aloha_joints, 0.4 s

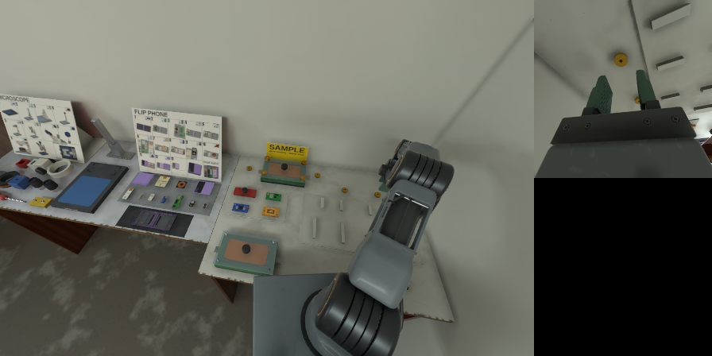R joints 36 64 60 1 57 -103, 538 -351 887, -1 2 -100, -92 40 2, 40. Torso joints 560. Base. Camera 17 163 1583, 64 -2 -77, -4 -100 0
[0.637, 1.109, 1.049, 0.011, 1.001, -1.805, 0.43, 0.560, 0.000, 0.000, 0.000]

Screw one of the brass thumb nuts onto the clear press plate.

[0.637, 1.166, 1.003, 0.002, 0.977, -1.833, 0.43, 0.560, 0.000, 0.000, 0.000]
